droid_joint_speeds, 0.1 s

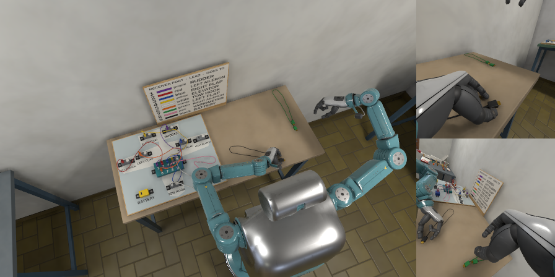R joints 101 81 -63 89 124 -80 -23, 474 -389 242, -4 31 -95, 75 64 18, 15, tips 15 26 124, 15 68 126, 7 44 74. L joints 81 8 -94 108 30 -50 106, 390 -192 13, -25 -60 -76, -92 39 -1, 16, tips 17 -25 124, 15 -68 125, 6 -44 74. Torso joints 232. Base. Camera 23 322 1356, 41 -12 -90, -33 -95 -2

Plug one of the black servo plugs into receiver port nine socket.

[0.00, 0.00, 0.00, 0.00, 0.00, 0.00, 0.00, 0.84, 0.000, 0.000, 0.000, 0.000, 0.000, 0.000, 0.000, 0.000, 0.000, 0.00, 0.00, 0.00, 0.00, 0.00, 0.00, 0.00, 0.90, 0.000, 0.000, 0.000, 0.000, 0.000, 0.000, 0.000, 0.000, 0.000, 0.000, 0.000, 0.000, 0.00]
